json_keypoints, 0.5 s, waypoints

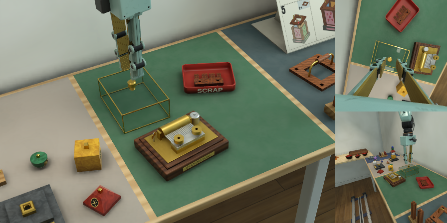R 622 -638 140, -1 2 -100, -17 98 2, 40. Camera 942 328 862, -30 -69 -66, -91 42 -4
{"arm": {"points": [623.8, -640.4, 259.8, 627.4, -667.5, 139.2, 617.0, -608.6, 140.5]}}

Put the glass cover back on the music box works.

{"arm": {"points": [624.0, -642.9, 210.1, 628.8, -672.4, 90.1, 618.4, -613.5, 90.2]}}
